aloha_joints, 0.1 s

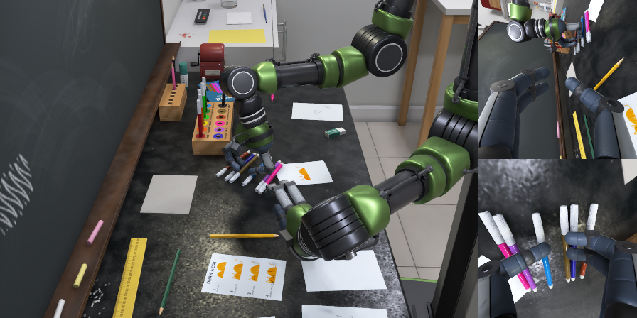R joints -25 11 80 20 -108 52, 476 -21 12, 22 -10 -97, 89 -38 24, 17, tips 0 -17 128, 12 18 130, -12 18 130. L joints 49 -12 106 40 -109 -100, 376 262 143, 46 -87 -15, -13 10 -99, 22, tips 0 20 146, 12 -19 147, -12 -18 146. Torso joints 643. Base. Camera 326 1044 734, 13 -83 -54, -99 -14 -2
[0.850, -0.204, 1.845, 0.691, -1.906, -1.749, 0.17, 0.000, 0.020, 0.146, 0.012, -0.019, 0.147, -0.012, -0.018, 0.146, -0.443, 0.194, 1.402, 0.350, -1.891, 0.907, 0.14, 0.000, -0.017, 0.128, 0.012, 0.018, 0.130, -0.012, 0.018, 0.130, 0.643, 0.000, 0.000, 0.000]

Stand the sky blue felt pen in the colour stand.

[0.849, -0.203, 1.845, 0.691, -1.906, -1.748, 0.17, 0.000, 0.019, 0.146, 0.012, -0.019, 0.147, -0.012, -0.019, 0.146, -0.486, 0.260, 1.310, 0.358, -1.850, 0.939, 0.17, 0.000, -0.021, 0.130, 0.012, 0.017, 0.130, -0.012, 0.018, 0.130, 0.643, 0.000, 0.000, 0.000]
